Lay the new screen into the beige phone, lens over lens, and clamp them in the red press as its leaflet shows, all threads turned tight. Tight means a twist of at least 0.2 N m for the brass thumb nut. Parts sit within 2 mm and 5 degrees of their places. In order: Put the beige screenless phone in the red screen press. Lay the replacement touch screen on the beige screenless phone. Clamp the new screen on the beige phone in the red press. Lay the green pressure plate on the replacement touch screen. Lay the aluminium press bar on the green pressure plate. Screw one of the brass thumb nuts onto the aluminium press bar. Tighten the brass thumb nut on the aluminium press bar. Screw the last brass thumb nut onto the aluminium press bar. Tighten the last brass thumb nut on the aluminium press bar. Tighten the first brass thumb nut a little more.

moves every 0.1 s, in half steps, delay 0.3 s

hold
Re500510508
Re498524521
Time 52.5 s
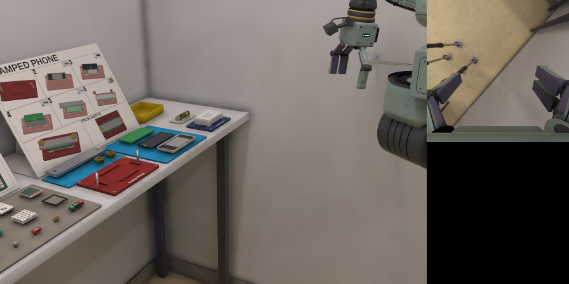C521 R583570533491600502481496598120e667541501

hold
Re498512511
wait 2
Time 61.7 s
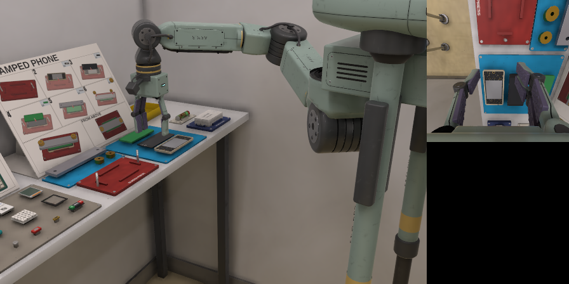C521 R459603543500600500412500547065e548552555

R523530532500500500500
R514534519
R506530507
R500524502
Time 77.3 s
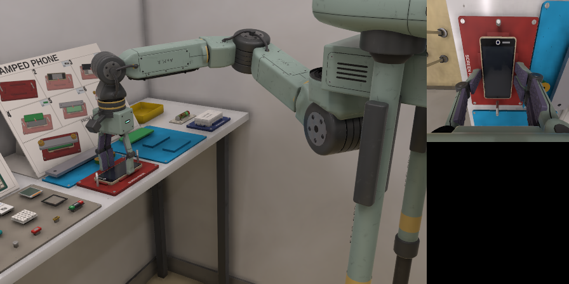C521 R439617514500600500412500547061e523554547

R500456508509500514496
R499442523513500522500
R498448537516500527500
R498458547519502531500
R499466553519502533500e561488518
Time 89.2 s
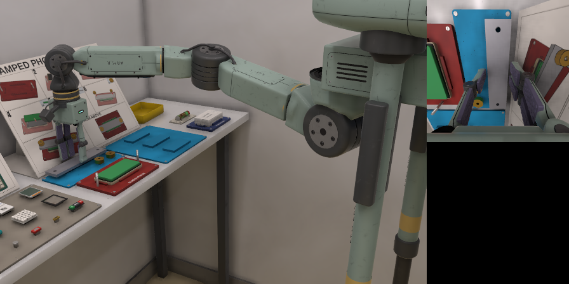C521 R408616528500600500412500547044e498560530

R500500500500500500488
hold
hold
hold
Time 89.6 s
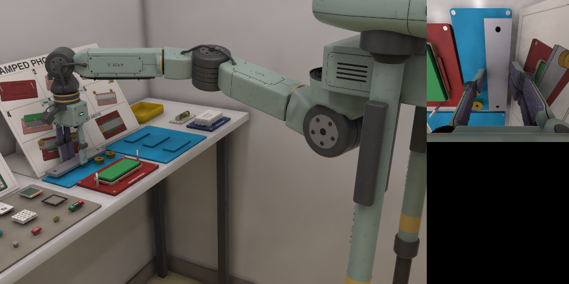C521 R408617528500600500412500547044e498561530

hold
hold
hold
hold
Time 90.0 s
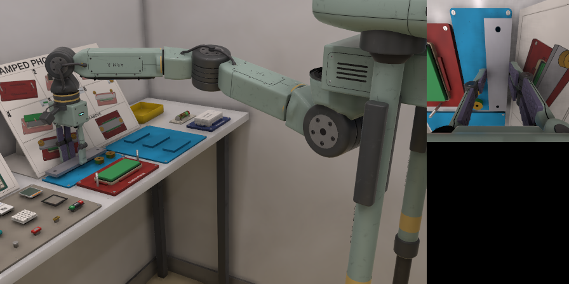C521 R408617528500600500412500547040e498561530

R502480500
R506460499
R515450493
R528454486
R544464478
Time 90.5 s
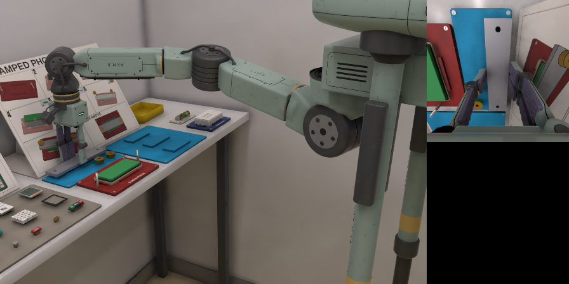C521 R408616528500600500412500547040e498560530

R559470471
R572482462
R579492459
R576500463
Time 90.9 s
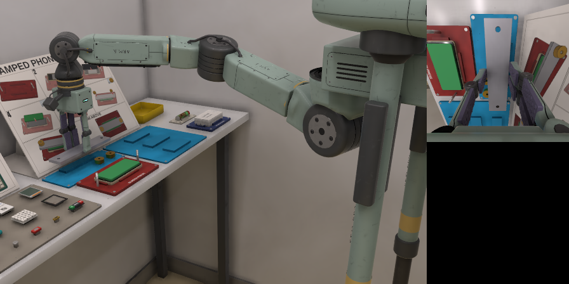C521 R413607525500600501412499547040e503554534

R565502468
R553504472
R541506479
R524512487
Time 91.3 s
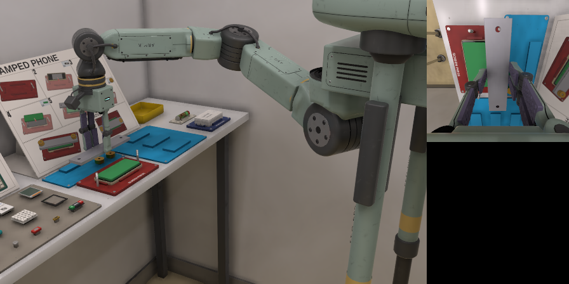C521 R429605518499600501412499547040e516550542

R511516494
hold
hold
hold
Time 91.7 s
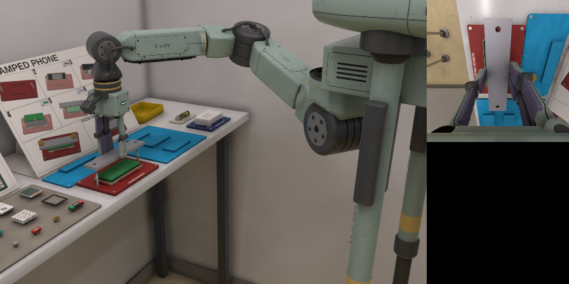C521 R438606513500600501412500547040e522549545

R500500500
hold
R500502500
R500504500
R500508500
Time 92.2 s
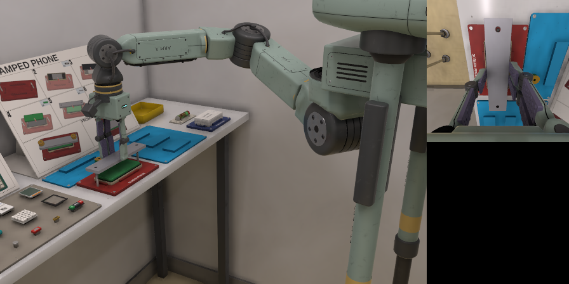C521 R438608513500600500412500547040e522550546

R500510500
R500510500
R500508500
R500508500
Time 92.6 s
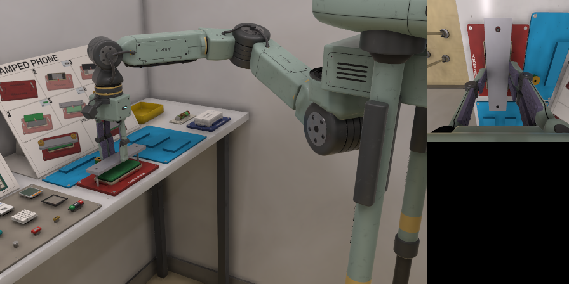C521 R438609513500600500412500547040e522550546

R500510500
R500510500
R500510500
R500510500
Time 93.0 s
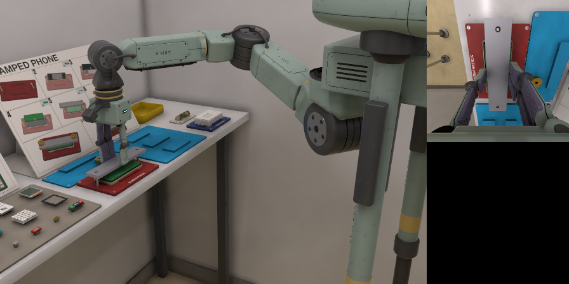C521 R438611513500600500412500547040e522551546

R500508500
R500506500
hold
hold
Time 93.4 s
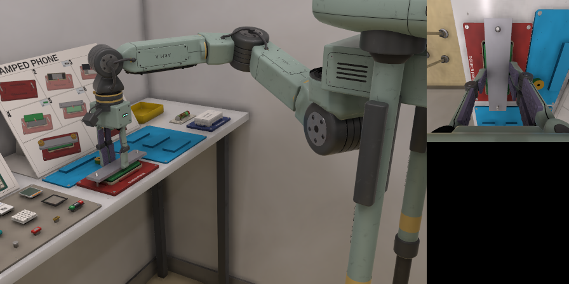C521 R438613513500600500412500547040e522553546

R500500500
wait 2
R500500500500500500510
R500500500500500500506
hold
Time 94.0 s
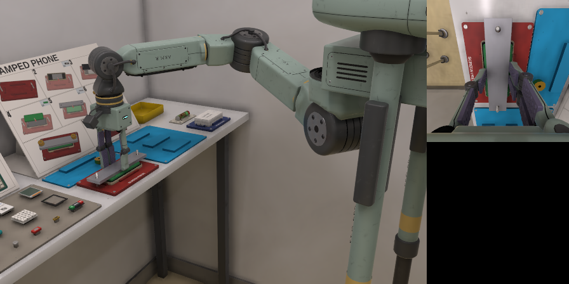C521 R438614513500600500412500547040e522553547

hold
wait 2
R497488505
R490478512500500500494
R477478527
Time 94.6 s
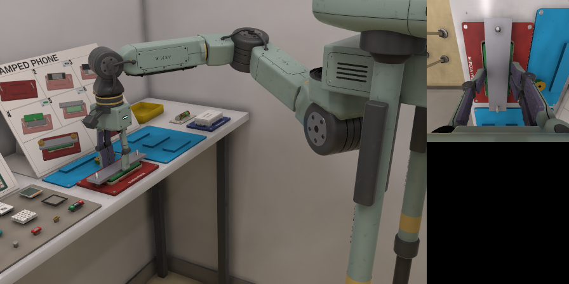C521 R438614513500600500412500547046e522553547

R464488542
R453494555
R447498560
R453498557
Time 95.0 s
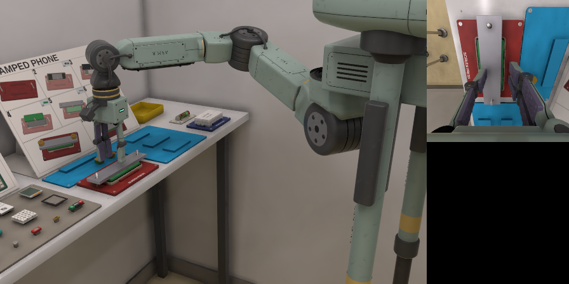C521 R435611517500600500412500547040e521552546

R463500545
R477506525
R488512513
R497512503
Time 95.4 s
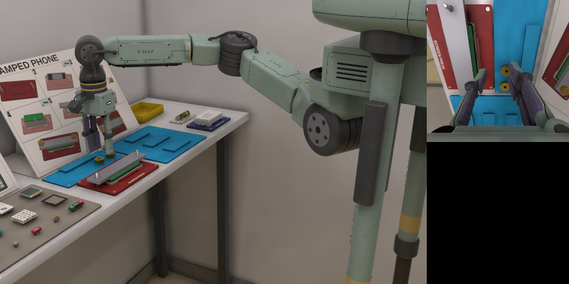C521 R425610529501600500412501547040e514554542

hold
hold
hold
R500512500
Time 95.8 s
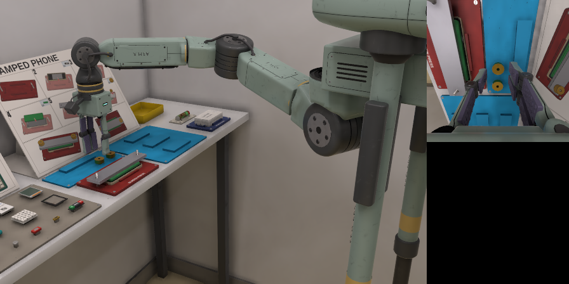C521 R423612531500600500412500547040e512556541

R500526500
R500532500
R500526500
R500516500
R500510500
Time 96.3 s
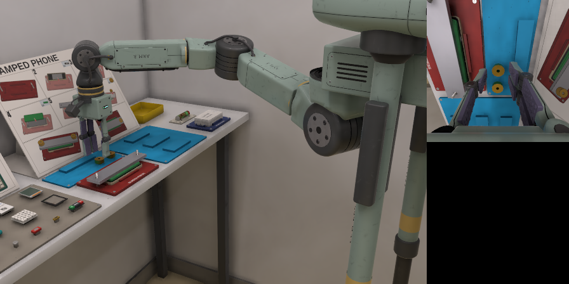C521 R423615531500600500412500547040e512557542

hold
hold
R500500500500500500481
hold
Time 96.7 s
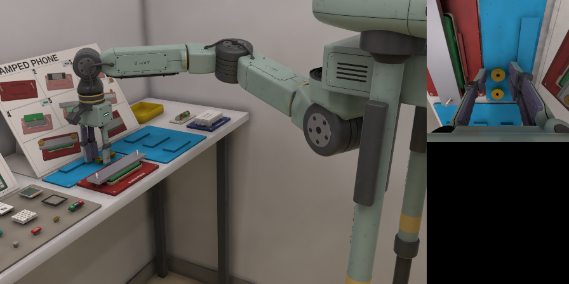C521 R422619531500600500412500547040e512559542

hold
hold
hold
hold
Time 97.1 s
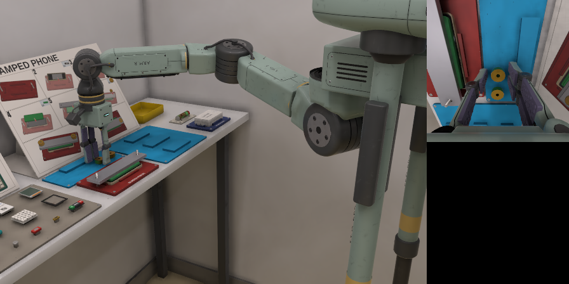C521 R422619531500600500412500547035e512559542

hold
R500498500500500500495
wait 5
R500480500500486500500
R502458498500466500500
R503446485500438500500
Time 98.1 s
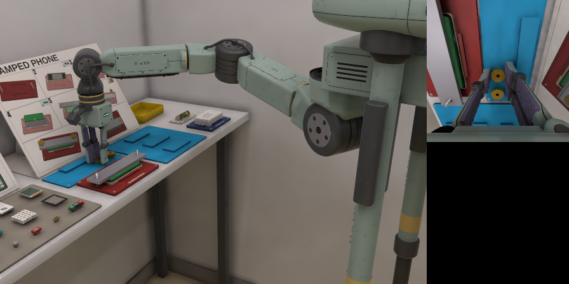C521 R422619531500600500412500547025e512559542

R505450474500416500500
R508460459500404500500
R511472448500400498500
R512482442500396498500
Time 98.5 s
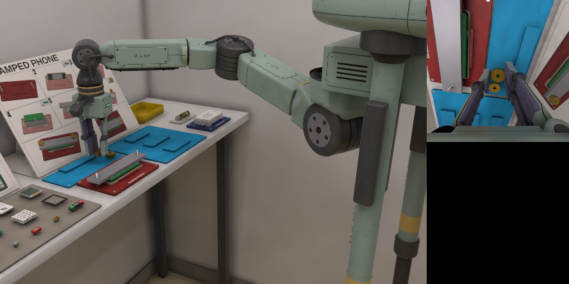C521 R423611530500600500403500524025e512556542

R512490440500398498500
R511496438500398500500
R513500438500398500500
R514502440500398498500
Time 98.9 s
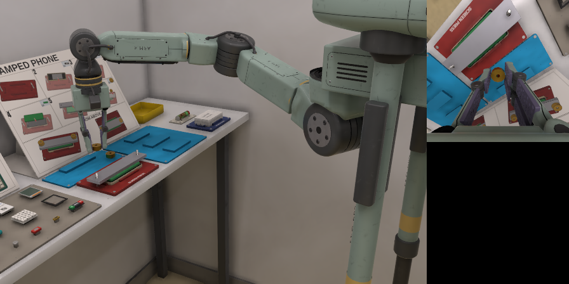C521 R425605520500600501412500453025e512555541

R512502442500400498500
R511504446498408498500
R511508455498424500500
R506512470500450500500
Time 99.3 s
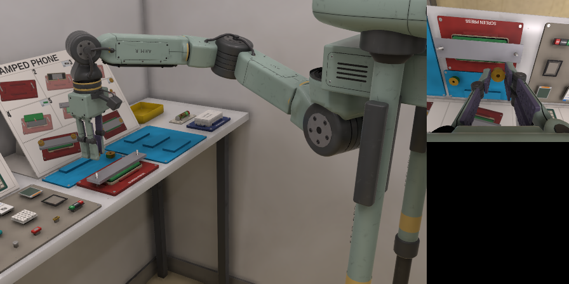C521 R428605507500600501468501405025e511556540

R501514487500476500500
R501512496500490498500
hold
R500500500500500500500
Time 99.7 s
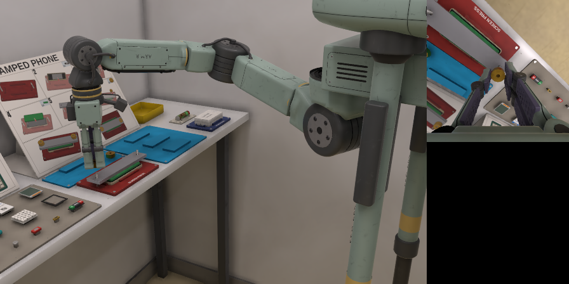C521 R430606497500600500522501403025e508559539

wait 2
R502502500
hold
R502504502
R502504502
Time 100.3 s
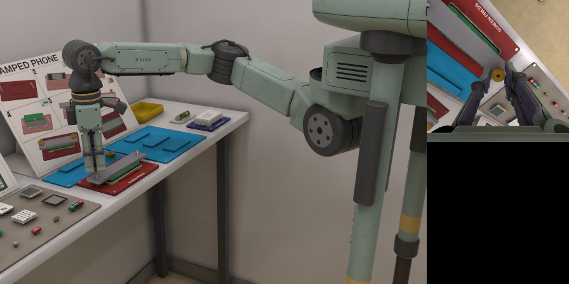C521 R430608497500600500527500404025e508560539

R502506502
R502508500
R500510500
R500510500
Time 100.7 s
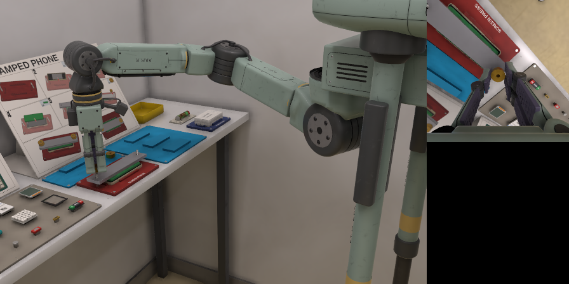C521 R430608497500600500527500404025e509560540

R500496500
R500492500
hold
hold
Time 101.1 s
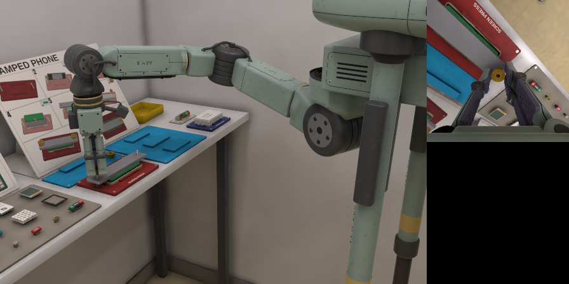C521 R430610497500600500527500404025e509561540

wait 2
R500498502
R500496502
hold
R500502502
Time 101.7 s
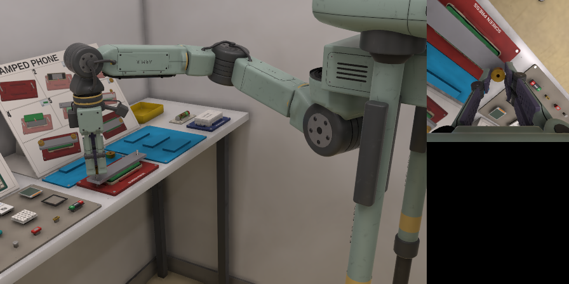C521 R430609497500600500527500404025e509560540

R500506502
R500510500
R500500500
hold
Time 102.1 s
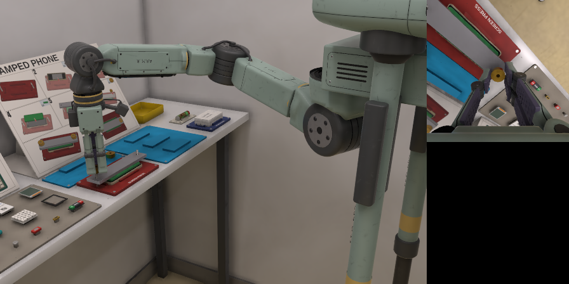C521 R430609497500600500527500404025e509560540

hold
hold
hold
hold
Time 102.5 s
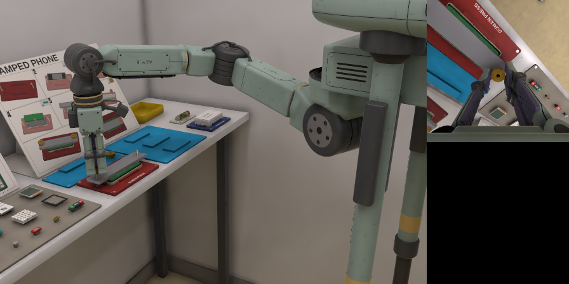C521 R430609497500600500527500404025e509560540

R500498500
R500496498
hold
R500502498
R500506500
R500510500
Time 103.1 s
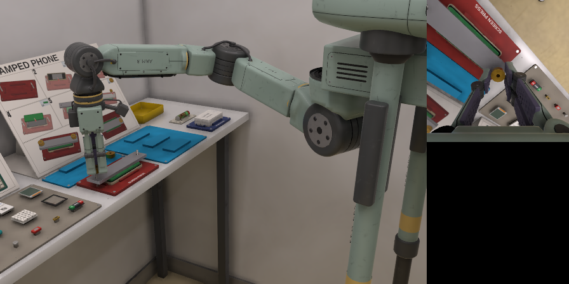C521 R430609497500600500527500404025e509560540

R500510500
R500510500
R500508500
hold
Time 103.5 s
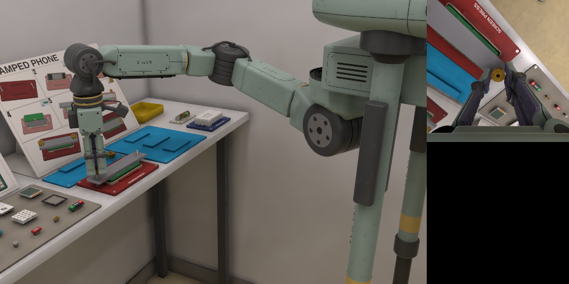C521 R430610497500600500527500404025e509561540

R500500500
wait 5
R502500500500548500500
R502500498500598500500
R502500498500620500500
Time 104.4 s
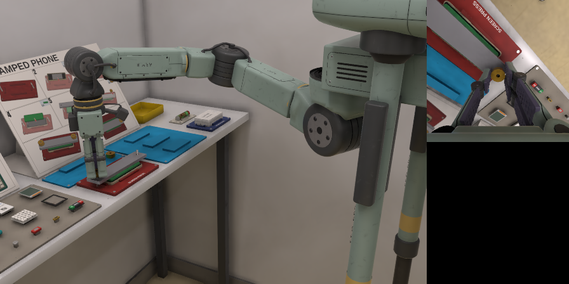C521 R430611497500600500527500404025e509561540

R502500498500620500500
R502500498500618500500
R502500498500622500500
R502500498500622500500
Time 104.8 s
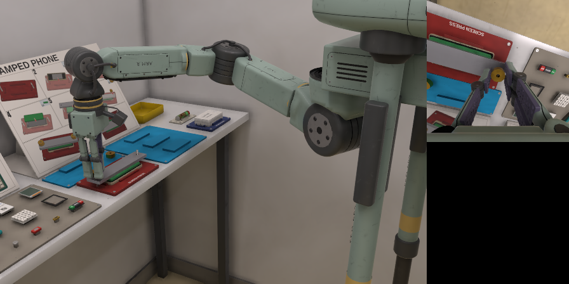C521 R430611497500600500471500404025e509559540

R502500498500620500500
R502500498500622500500
R502500498500620500500
R502500498500620500500
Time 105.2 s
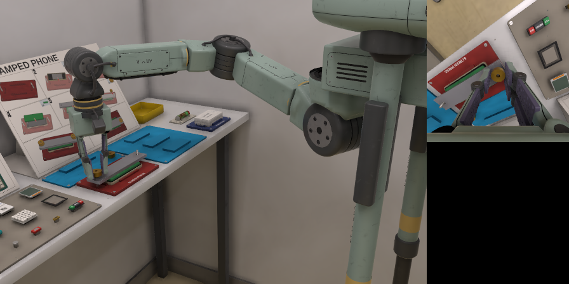C521 R430611497500600500408500461025e509555539

R500500500500620500500
R500500500500620500500
R500500500500620500500
R500500500500622500500e502496500
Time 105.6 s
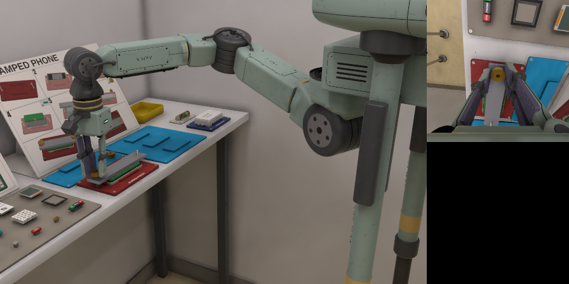C521 R430611496500600500412500547025e510551538

R500500500500620500500
R500500500500620500500e502494498
R500500500500622500500e500506502
R502500500500620500500
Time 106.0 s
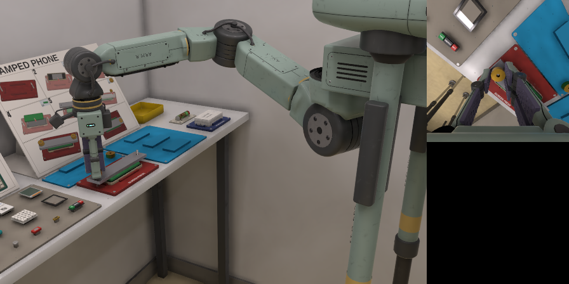C521 R430612497500600500480500598025e510547537

R502500500500620500500e501506504
R502500500500620500500e501508504
R502500502498622500500
R502500500498620500500e502500502
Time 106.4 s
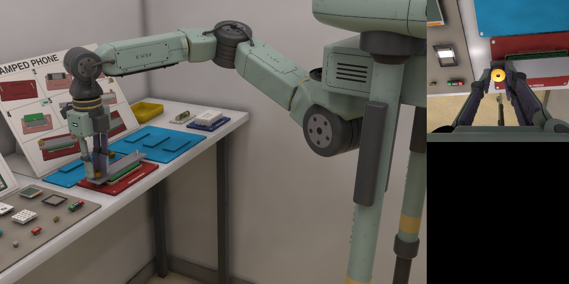C521 R430612497500600500563500578025e511547537

R502500500500620500500e500504502
R502500500500622500500
R502500500500610500500
R502500500500570500500
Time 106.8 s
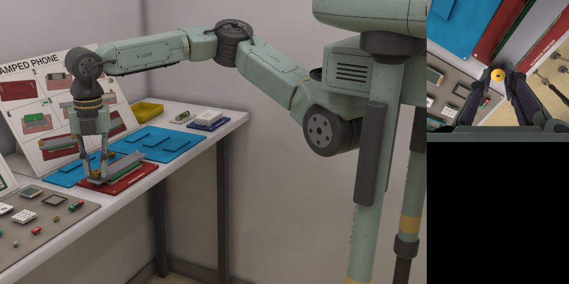C521 R430612497500600500600500502025e511547537

R502500500500526498500
hold
R502500500500500500500
hold
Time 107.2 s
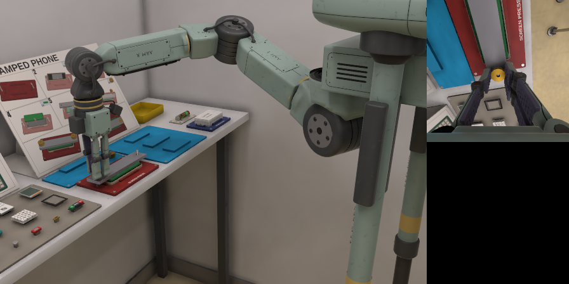C521 R430612497500600500575500434025e511545536

hold
R502500498500450500510
R500500498500400500509
R500500498500380498500
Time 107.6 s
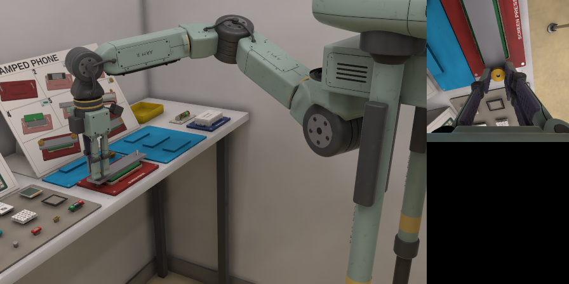C521 R430612497500600500573500432025e511544536

R500500498500378500500
R500500498500378500500
R500500500500382500500
R500500500500378500500
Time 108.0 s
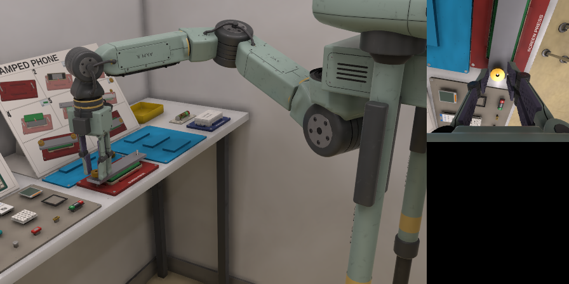C521 R430612497500600500598500481034e511548537

R500500500500378500500e495530507
R500500500500380500500
R500500500500380500500
R500500500500378502500
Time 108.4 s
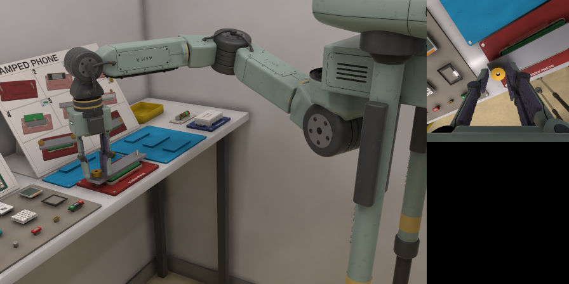C521 R430612497500600500576500565034e510553539

R502502500500378500500
R500500500500380500500
R500500500500378500500
R500500500500380500500
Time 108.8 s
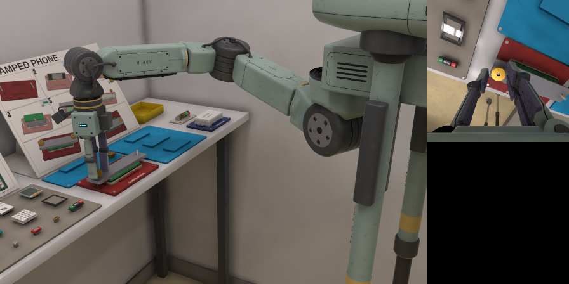C521 R430612496500600500498500600034e509558540

R500500502500378500500
R500500500500378500500
R500500500500382500500
R500500500500382500500
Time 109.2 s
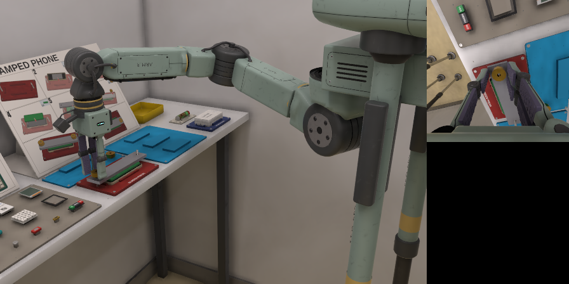C521 R430612497500600500422500562034e509561540

R500500502500378500500
R500500500500378500500
R500500500500380500500
R500500500500382500500
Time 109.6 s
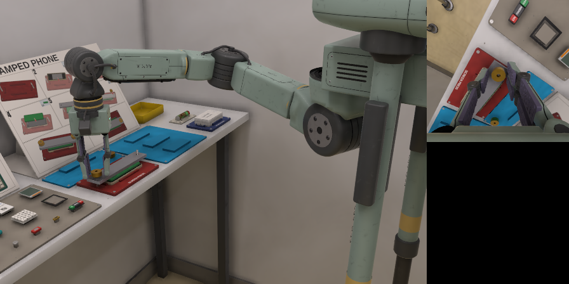C521 R430612497500600500402500479034e508564540

R500500500500396500487
R500500500500478500500e498510500
R500500500500566500500
R500502500500614500500
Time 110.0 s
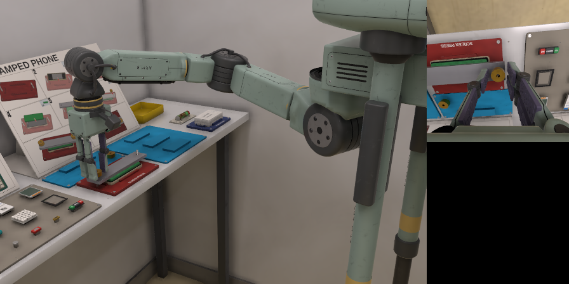C521 R430612497500600500455500411034e508566540

R500502500502622500500
R500502500502624500500
R500502502500624500495
R502502502500624500500
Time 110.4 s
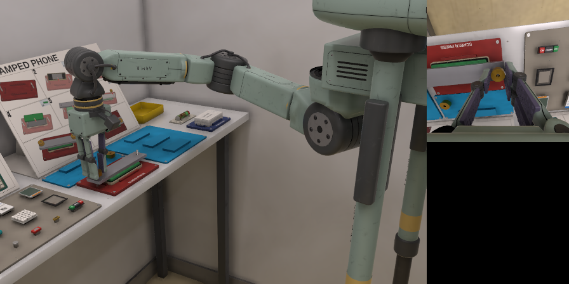C521 R430611497500600500434500424025e508566541

R502502502500622500500
R502502502500624500500
R502502502500624498500
R504502499500620498500
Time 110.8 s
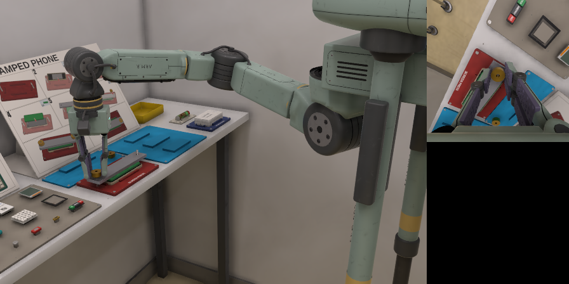C521 R430611496500600500400500504025e508563540

R504502499500620498500
R504502499500620498500e502490498
R504502499500622498500
R504502499500624498500
